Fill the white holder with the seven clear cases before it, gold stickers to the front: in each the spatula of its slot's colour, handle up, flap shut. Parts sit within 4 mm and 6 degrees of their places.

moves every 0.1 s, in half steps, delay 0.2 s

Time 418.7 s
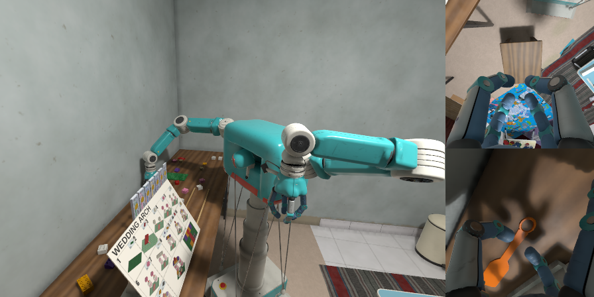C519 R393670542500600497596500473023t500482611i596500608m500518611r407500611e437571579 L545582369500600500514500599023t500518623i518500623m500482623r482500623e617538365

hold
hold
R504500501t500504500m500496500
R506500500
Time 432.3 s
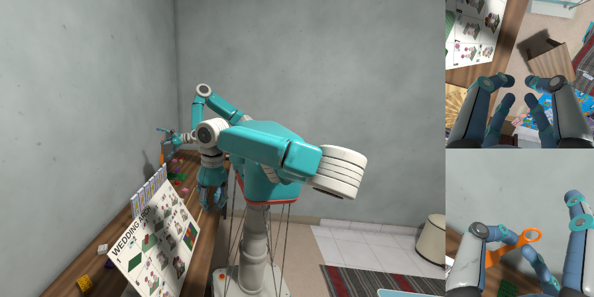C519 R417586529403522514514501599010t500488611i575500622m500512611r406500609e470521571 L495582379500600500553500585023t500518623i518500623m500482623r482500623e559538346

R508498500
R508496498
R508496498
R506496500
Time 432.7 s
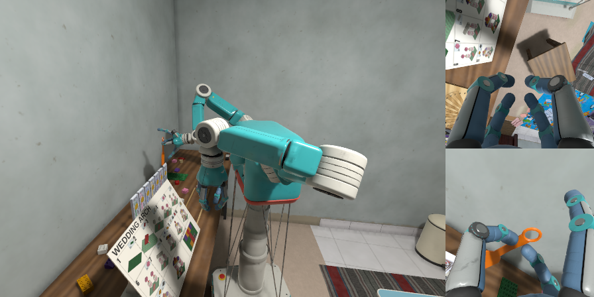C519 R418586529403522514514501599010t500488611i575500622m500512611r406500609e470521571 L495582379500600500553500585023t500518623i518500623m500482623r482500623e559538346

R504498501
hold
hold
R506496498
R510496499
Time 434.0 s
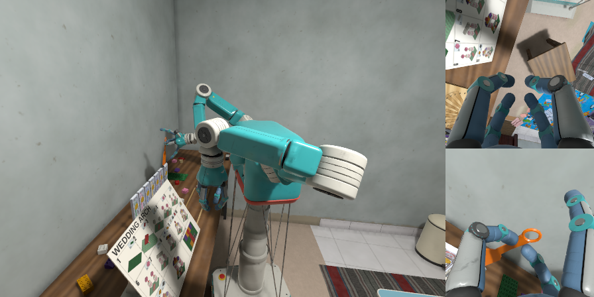C519 R422586528403522514514501599010t500488611i575500622m500512611r406500609e470521570 L495582379500600500553500585023t500518623i518500623m500482623r482500623e559538346

R476496502499500488500e511488516
R466494505497500480500e517484524
R458494507497500474500e519486530
R456496506498498469500e517490531
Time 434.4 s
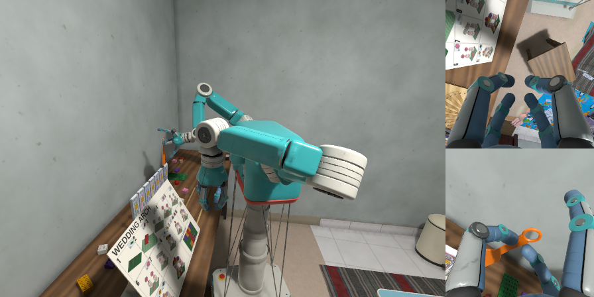C519 R418586529405528514515500599010t500488611i575500622m500512611r406500609e471520572 L495582379500600500553500585023t500518623i518500623m500482623r482500623e559538346

R454498506495498468500e513494525
R456500506495500468500
R460502505495500468500
R462506504495498468500
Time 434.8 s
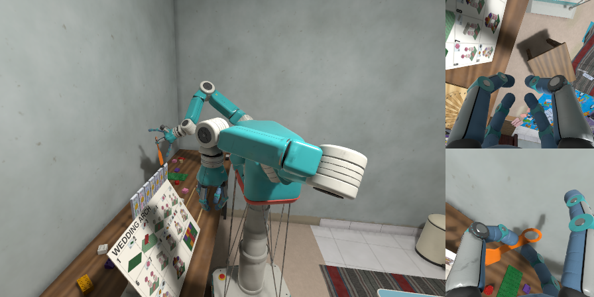C519 R408587530414550513514500599010t500488611i575500622m500512611r406500609e475517578 L495582379500600500553500585023t500518623i518500623m500482623r482500623e559538346

R462508506495500468500
R466510505496500470500
R471510502496498472500
R480510501498498478500
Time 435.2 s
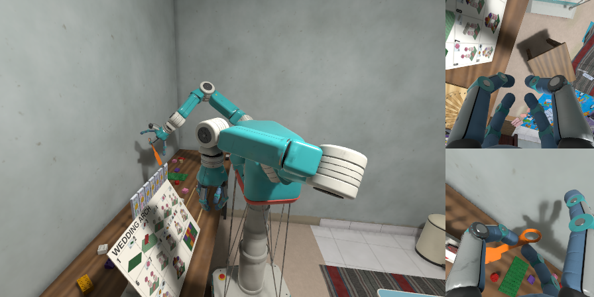C519 R400589531429569511515500599010t500488611i575500622m500512611r406500609e475518579 L495582379500600500553500585023t500518623i518500623m500482623r482500623e559538346

R486510502499500482500
R494506502499500488500
R500502500498500494500
R506500500499500496500
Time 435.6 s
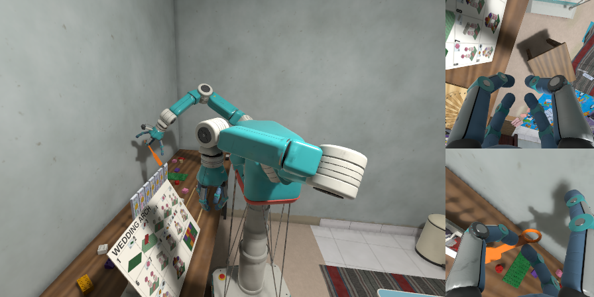C519 R396592531441580509514499599010t500488611i575500622m500512611r406500609e472521578 L495582379500600500553500585023t500518623i518500623m500482623r482500623e559538346

R508498500e503494497
R508498500
R508496500
hold
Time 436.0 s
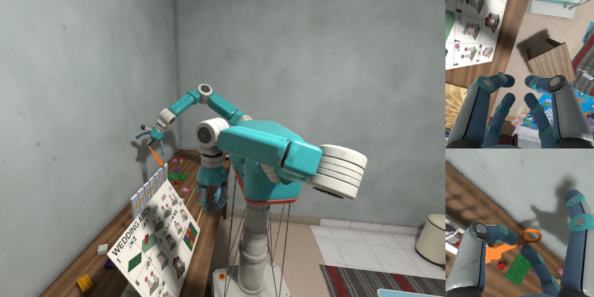C519 R397593531443582508514500599010t500488611i575500622m500512611r406500609e472521577 L495582379500600500553500585023t500518623i518500623m500482623r482500623e559538346

hold
R502498499
hold
hold
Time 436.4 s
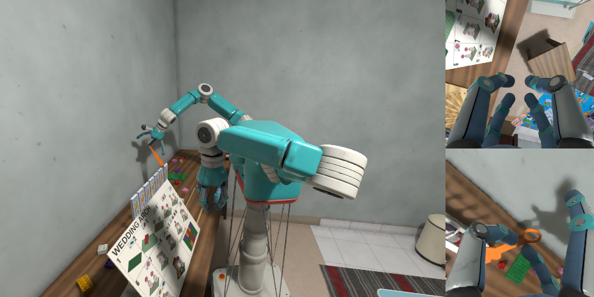C519 R397593531443582508514500599010t500488611i575500622m500512611r406500609e472521577 L495582379500600500553500585023t500518623i518500623m500482623r482500623e559538346

hold
R505498505
R508500508
R510498508
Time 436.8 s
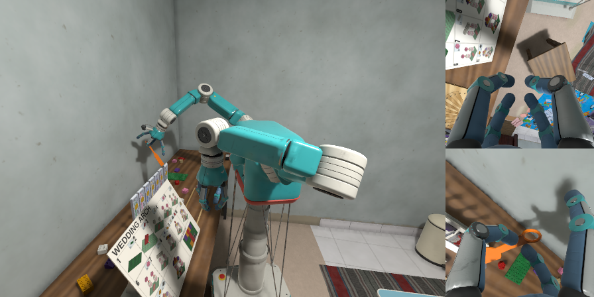C519 R398593531443582508514500599010t500488611i575500622m500512611r406500609e472521577 L495582379500600500553500585023t500518623i518500623m500482623r482500623e559538346

R511498503
R510498499
R508498500
hold
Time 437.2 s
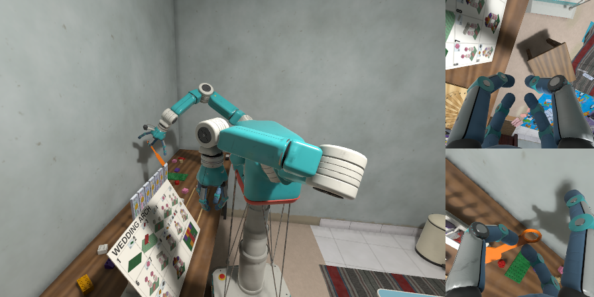C519 R399593532443581508514500599010t500488611i575500622m500512611r406500609e473520579 L495582379500600500553500585023t500518623i518500623m500482623r482500623e559538346

hold
hold
R496498501501500496500
R490500501500500492500
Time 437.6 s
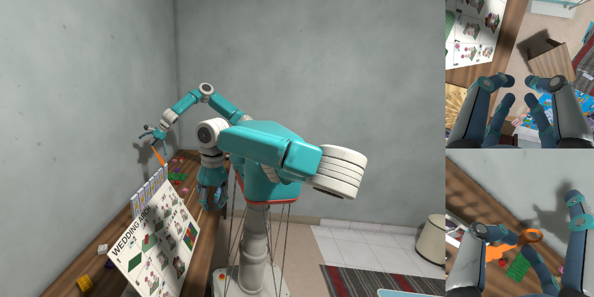C519 R400593532443582508514500599010t500488611i575500622m500512611r406500609e473520579 L495582379500600500553500585023t500518623i518500623m500482623r482500623e559538346

R488500501499500490500
R492500500497500490500
R498498501498500494500
R504498501
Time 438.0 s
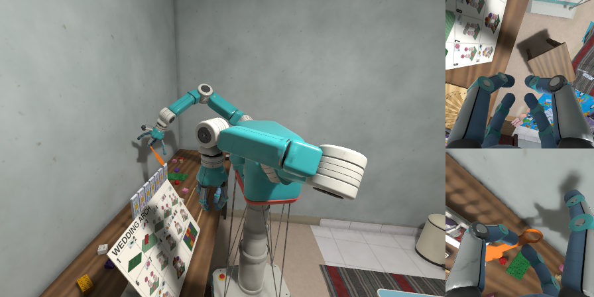C519 R398594533448585508514499599010t500488611i575500622m500512611r406500609e472521578 L495582379500600500553500585023t500518623i518500623m500482623r482500623e559538346

R506498500
R504498501500500500500
hold
hold
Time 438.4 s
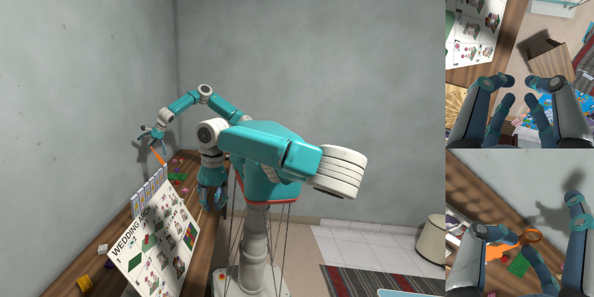C519 R399594533450586508514499599010t500488611i575500622m500512611r406500609e472522578 L495582379500600500553500585023t500518623i518500623m500482623r482500623e559538346

R504500499
R508502498
R514502496502500506500
R518498497501500512500
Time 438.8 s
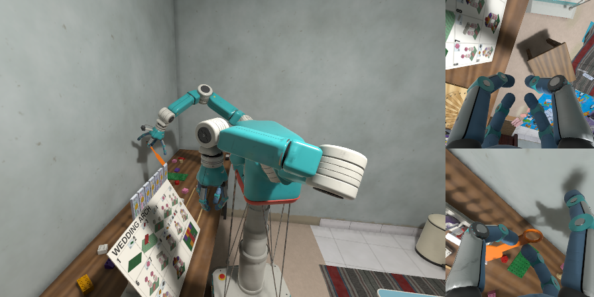C519 R399594532450586508514499599010t500488611i575500622m500512611r406500609e472522579 L495582379500600500553500585023t500518623i518500623m500482623r482500623e559538346

R522494496501500518500
R524492496501500520500
R516494498e509486495
R506496498501500504500
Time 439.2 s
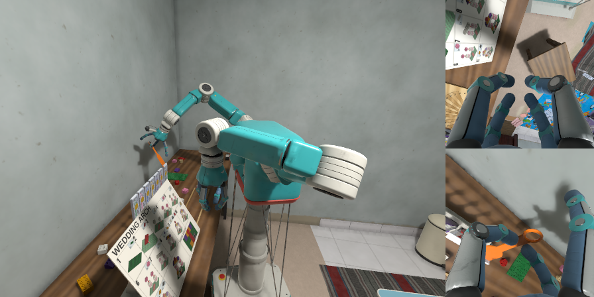C519 R402594532441580509514500599010t500488611i575500622m500512611r406500609e473520579 L495582379500600500553500585023t500518623i518500623m500482623r482500623e559538346

R502498499
hold
R504496501501500502500
R516496498501500512500
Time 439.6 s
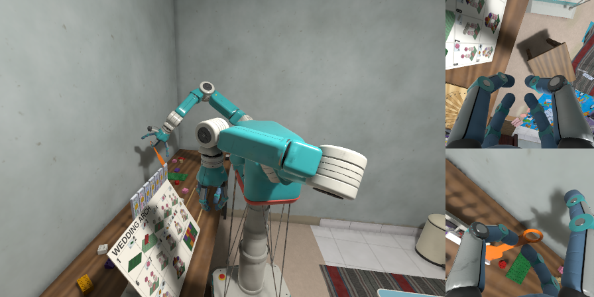C519 R404594531438578509514499599010t500488611i575500622m500512611r406500609e475518578 L495582379500600500553500585023t500518623i518500623m500482623r482500623e559538346

R526496497501500520500
R530498496502500524500
R528502496504502524500
R526504497504502522500
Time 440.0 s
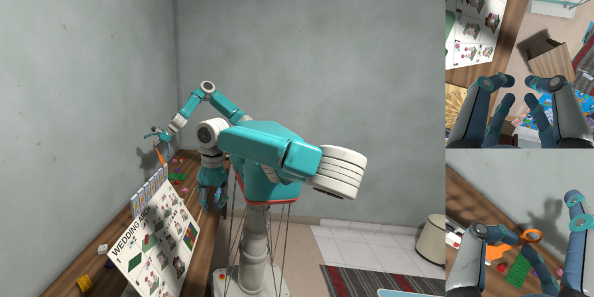C519 R407594531430571510514500599010t500488611i575500622m500512611r406500609e476517579 L495582379500600500553500585023t500518623i518500623m500482623r482500623e559538346

R524504498503500520500
R530500496502500524500
R536496494504500528500e490502478
R538496494504500530500e487504468
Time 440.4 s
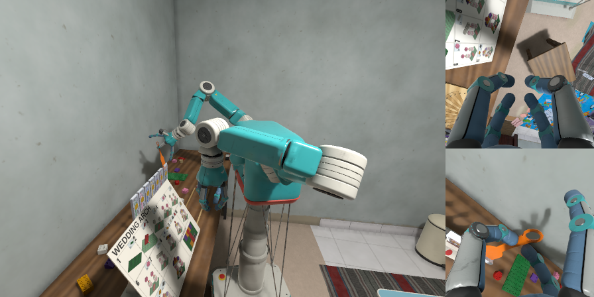C519 R412594530420558512514499599010t500488611i575500622m500512611r406500609e475517577 L495582379500600500553500585023t500518623i518500623m500482623r482500623e559538346

R538496494505500532500
R538500496504500530500
R534500497503500526500
R526500497501500520500
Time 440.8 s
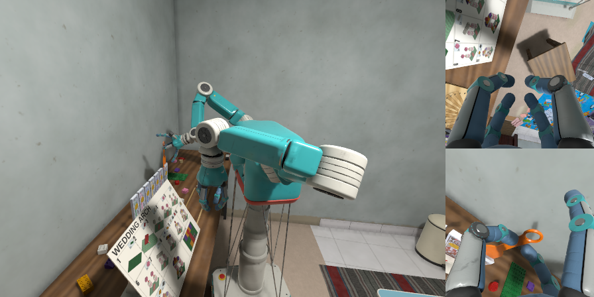C519 R420593529408538513514500599010t500488611i575500622m500512611r406500609e472518572 L495582379500600500553500585023t500518623i518500623m500482623r482500623e559538346

R516498498502500514500
hold
hold
R502498499
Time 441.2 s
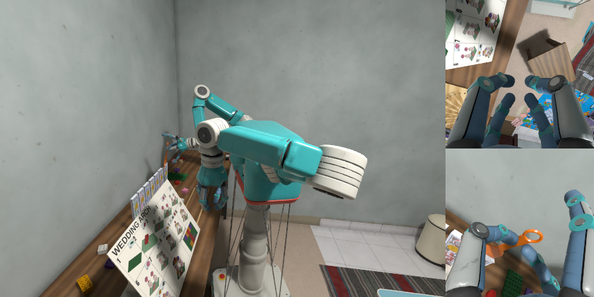C519 R425593528404525513513500599010t500488611i575500622m500512611r406500609e468522565 L495582379500600500553500585023t500518623i518500623m500482623r482500623e559538346

hold
hold
hold
R490502501498500492500
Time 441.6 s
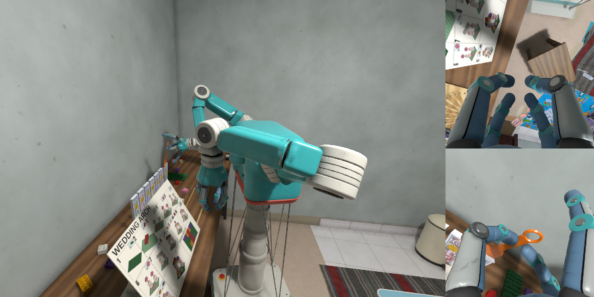C519 R425593528404525513514500599010t500488611i575500622m500512611r406500609e468522565 L495582379500600500553500585023t500518623i518500623m500482623r482500623e559538346

R480508501498500484500
R480520501497500482500
R482534503498500484500
R486550502499500488500e484526494
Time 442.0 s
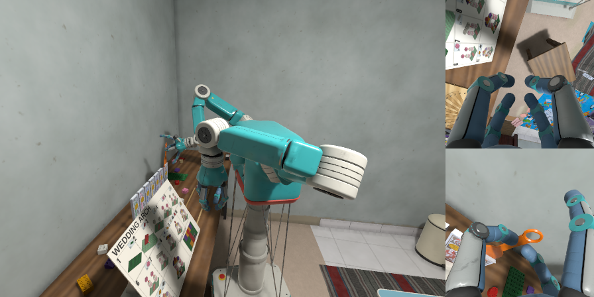C519 R422595528406532513514500599010t500488611i575500622m500512611r406500609e469522567 L495582379500600500553500585023t500518623i518500623m500482623r482500623e559538346

R488560501500500492500e477536485
R490560501498500494500e476544488
R492554502499500496500e479540491
R492540502499500496500e485530492
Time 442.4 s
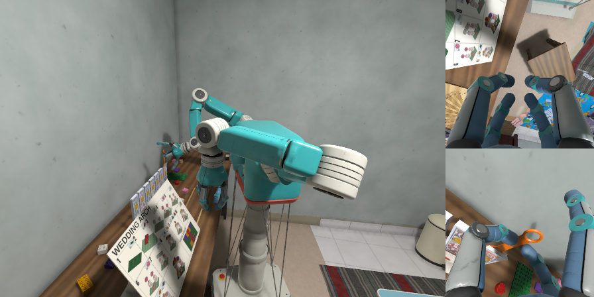C519 R419607528409540513514500599010t500488611i575500622m500512611r406500609e466527567 L495582379500600500553500585023t500518623i518500623m500482623r482500623e559538346

R494528502499500496500
R496518501
R498512501
hold
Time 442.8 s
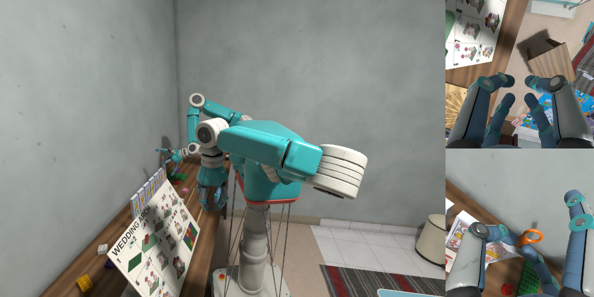C519 R417616529411543513514500599010t500488611i575500622m500512611r406500609e462534565 L495582379500600500553500585023t500518623i518500623m500482623r482500623e559538346

hold
hold
hold
hold
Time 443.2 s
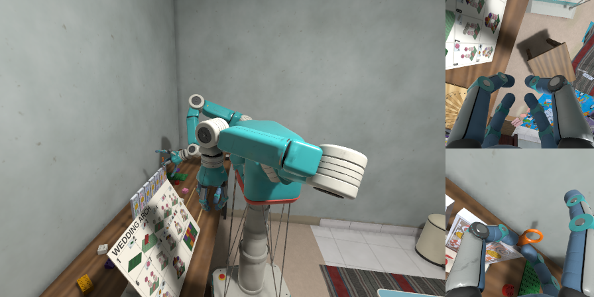C519 R417618529411543513514500599010t500488611i575500622m500512611r406500609e462536565 L495582379500600500553500585023t500518623i518500623m500482623r482500623e559538346

Rt500505497m500492495r498500499
Rt500501499m500498499r499500500
Rt500499500m500501500r501500500
Rt500497500m500503500r502500501
Rt500496500m500504500
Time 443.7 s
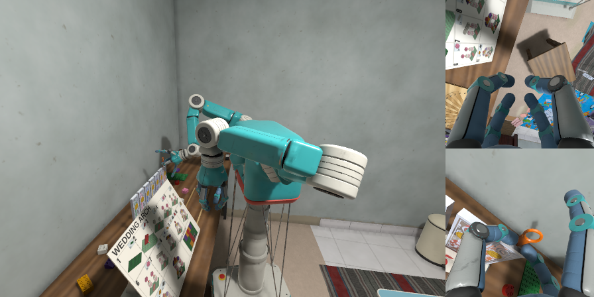C519 R417618529411543513514500599010t500488611i575500622m500512611r404500608e462536565 L495582379500600500553500585023t500518623i518500623m500482623r482500623e559538346

Rt500496500i505500498m500504500r499500500
hold
Ri509500495r499500500
R504498501501500496500i511500493
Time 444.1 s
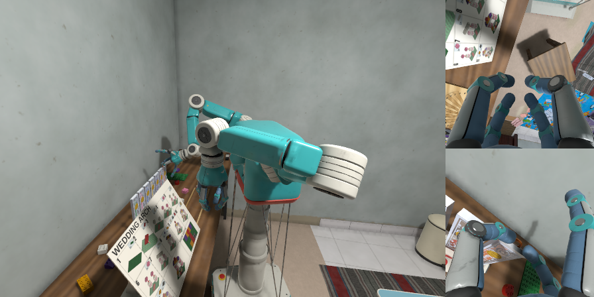C519 R417617529411543513514500599018t500484611i577500621m500515611r405500609e462536565 L495582379500600500553500585023t500518623i518500623m500482623r482500623e559538346

R509496502498500486500i511500493r499500500
R515494500496498478500i509500494m500501500
R518494499496498472500i506500496
R518494499496498470500i505500496
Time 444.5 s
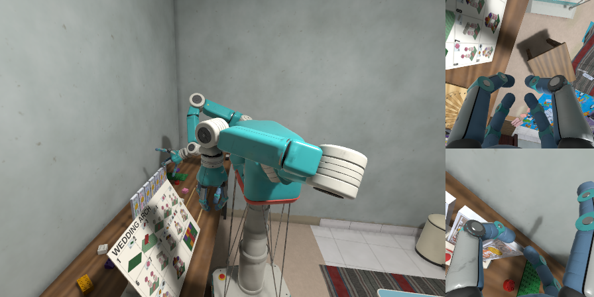C519 R418617529414549512514500599019t500483611i588500614m500516611r404500608e462534566 L495582379500600500553500585023t500518623i518500623m500482623r482500623e559538346

R516498500496498472500i504500497r499500499
R513502501498500476500i504500497r498500498
R504510501498500486500e504494501
R496512501
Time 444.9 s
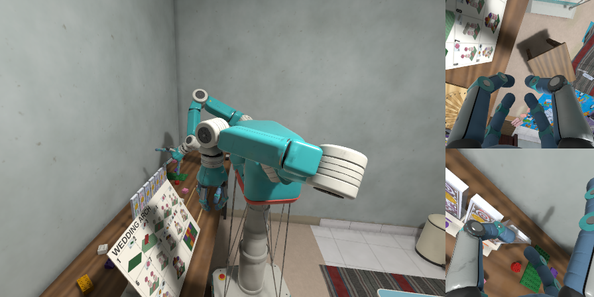C519 R422618529426566510513500599020t500483611i594500610m500517611r405500610e466529572 L495582379500600500553500585023t500518623i518500623m500482623r482500623e559538346

R484508502
R474502503
R474498503
R476498504e495514514
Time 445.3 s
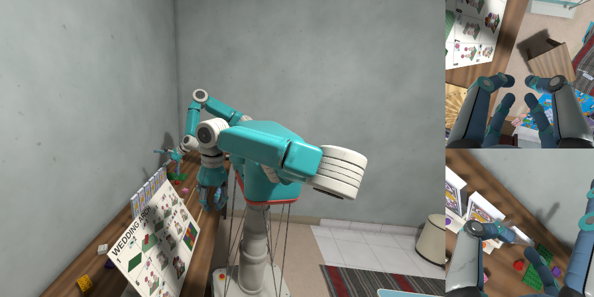C519 R419620529429569509513500599020t500483611i596500609m500517611r405500610e466529572 L495582379500600500553500585023t500518623i518500623m500482623r482500623e559538346

R480500503e495520518
R485502504e495518512
R490504503e495512505
R496506499
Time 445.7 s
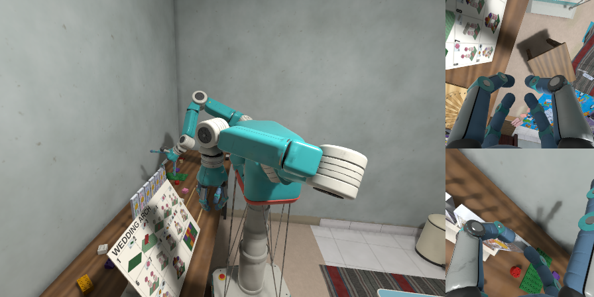C519 R414621530429569509513500599020t500483611i596500609m500517611r405500610e465531574 L495582379500600500553500585023t500518623i518500623m500482623r482500623e559538346

R500508500
R502510499m500500501
R502510501499500498500
Rr499500499
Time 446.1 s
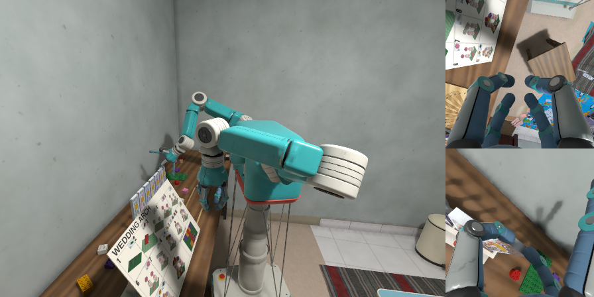C519 R413622530428569509513500599020t500484610i596500609m500517610r405500610e465533575 L495582379500600500553500585023t500518623i518500623m500482623r482500623e559538346

Rt500502499i498500502m500496498r500500499
Rt500503498i495500504m500494497r503500503
R504506501m500495498
R510502499t500500501i498500502m500499500r499500500
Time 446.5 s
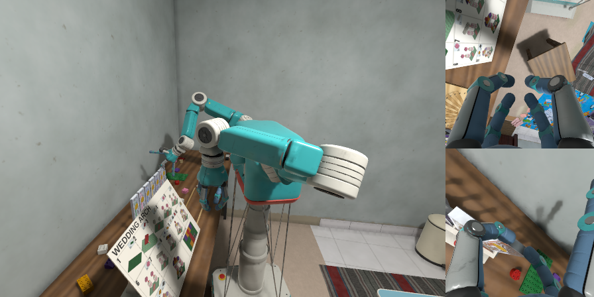C519 R413622530428569509513500599017t500485610i596500609m500515609r407500611e465533575 L495582379500600500553500585023t500518623i518500623m500482623r482500623e559538346

R515494500t500496503i503500498m500504503r497500497
R513478501t500495503i504500496m500507503r496500496
R508460500t500495502i503500497m500506503
R506448498t500498501i502500498r498500498
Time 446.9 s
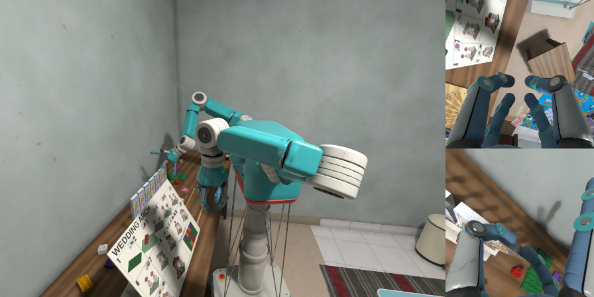C519 R415621530429570509513500599016t500485610i594500611m500514609r408500612e465533575 L495582379500600500553500585023t500518623i518500623m500482623r482500623e559538346

R504452499i503500497
R502472499r498500498
Rr498500498e505490496
hold
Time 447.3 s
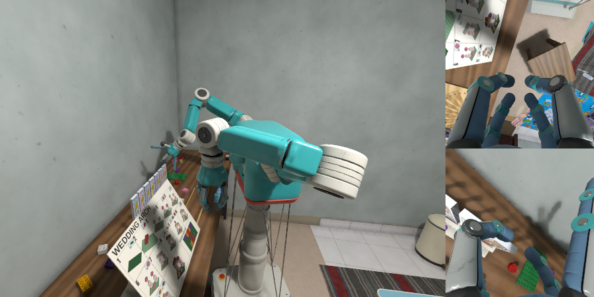C519 R416612529429570509513500599023t500482611i594500611m500518611r409500613e468527577 L495582379500600500553500585023t500518623i518500623m500482623r482500623e559538346

Rr497500497
hold
hold
R519480495499500498500t500492500m500508500
R539460489500500494500t500485503m500517505
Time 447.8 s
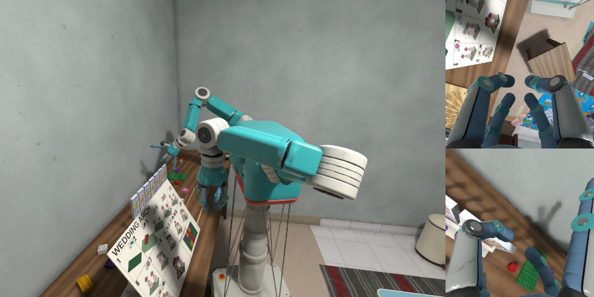C519 R416612529429570509513500599023t500482611i594500611m500518611r410500614e469526577 L495582379500600500553500585023t500518623i518500623m500482623r482500623e559538346

R562438483500500492500t500484505m500517506
R579424476499500490500m500513505
R585418477499500488500e551436503
R581420478499500488500t500498501
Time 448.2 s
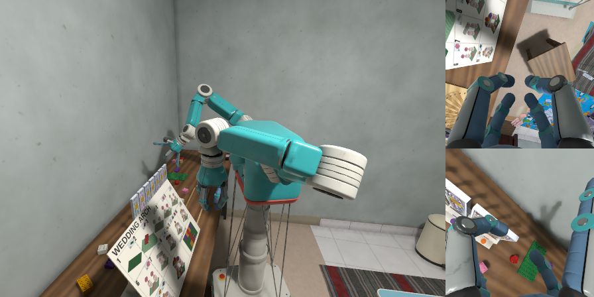C519 R424605527432572509513500599048t500470614i594500611m500530615r410500614e473520578 L495582379500600500553500585023t500518623i518500623m500482623r482500623e559538346

R566434482499500490500
R546456487
R523478494499500496500
R506492498t500499500
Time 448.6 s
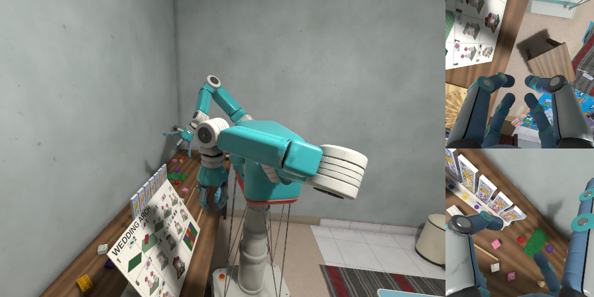C519 R440588522438578508513500599059t500465617i594500611m500536617r410500614e483508579 L495582379500600500553500585023t500518623i518500623m500482623r482500623e559538346

hold
R500498500
hold
hold
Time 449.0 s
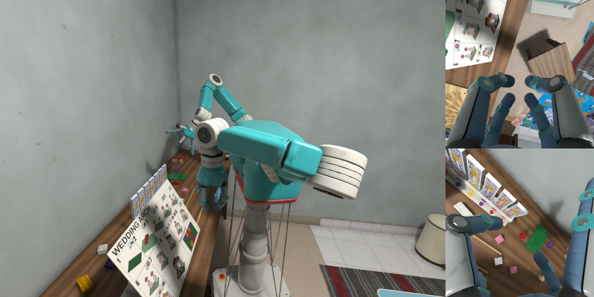C519 R443586521439579508513500599059t500464617i594500611m500537617r410500614e485507579 L495582379500600500553500585023t500518623i518500623m500482623r482500623e559538346

hold
hold
hold
hold
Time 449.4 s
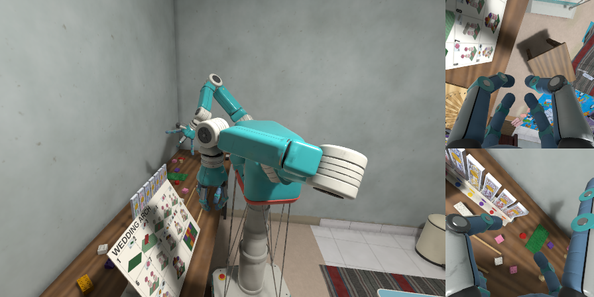C519 R443586521439579508513500599060t500464617i594500611m500537617r410500614e485507579 L495582379500600500553500585023t500518623i518500623m500482623r482500623e559538346

hold
hold
hold
hold
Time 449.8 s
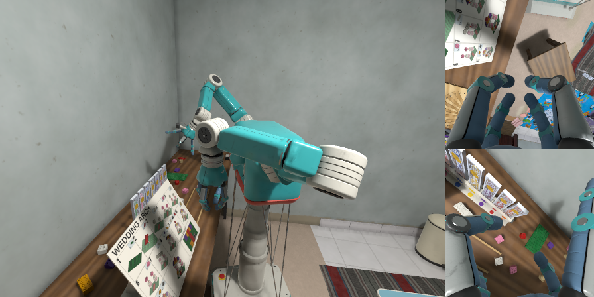C519 R443586521439579508513500599060t500464617i594500611m500537617r410500614e485507579 L495582379500600500553500585023t500518623i518500623m500482623r482500623e559538346

done
